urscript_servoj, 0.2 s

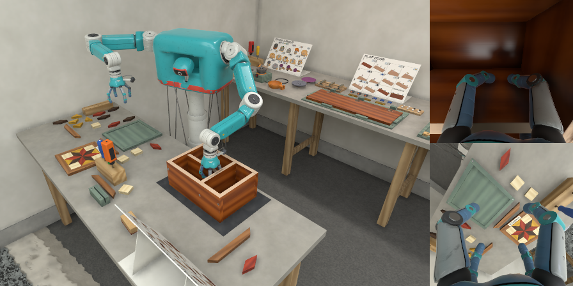R joints 74 67 -71 121 91 -85 90, 381 -244 306, -2 0 -100, 94 -35 -2, 97, tips 0 -55 123, 55 0 123, 0 55 123, -55 0 123. L joints 38 43 -40 67 57 -80 -43, 504 390 75, 1 0 -100, -46 89 0, 30, tips 0 23 122, 23 0 123, 0 -20 122, -20 0 122. Torso joints 624. Base. Camera 1480 976 967, -74 -42 -52, -49 87 -2
servoj([1.2903, 1.1618, -1.2444, 2.1154, 1.5884, -1.4846, 1.5749]) # right
rq_move(59) # right
set_thumb([0.000, -0.055, 0.123]) # right
set_index([0.055, 0.000, 0.123]) # right
set_middle([0.000, 0.055, 0.123]) # right
set_ring([-0.055, 0.000, 0.123]) # right
servoj([0.6571, 0.7532, -0.7050, 1.1622, 0.9968, -1.3905, -0.7499]) # left
rq_move(194) # left
set_thumb([0.000, 0.023, 0.122]) # left
set_index([0.023, 0.000, 0.123]) # left
set_middle([0.000, -0.020, 0.122]) # left
set_ring([-0.020, 0.000, 0.122]) # left
set_torso([0.624])
set_base([0.000, 0.000, 0.0000])

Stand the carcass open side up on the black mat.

rq_move(60) # right
set_index([0.054, 0.000, 0.123]) # right
servoj([0.6553, 0.7536, -0.7066, 1.1631, 0.9968, -1.3922, -0.7496]) # left
rq_move(188) # left
set_thumb([0.000, 0.024, 0.122]) # left
set_index([0.025, 0.000, 0.123]) # left
set_middle([0.000, -0.022, 0.122]) # left
set_ring([-0.021, 0.000, 0.122]) # left
set_base([0.000, 0.000, 0.0005])
